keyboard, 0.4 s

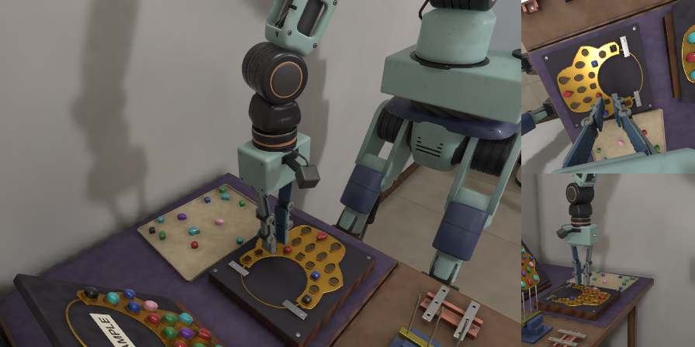R 13 421 459, 0 100 0, -71 0 -71, 19. Base. Camera 494, -2 54 84, 100 3 0

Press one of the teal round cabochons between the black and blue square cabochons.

> a57 f14 w50 e2
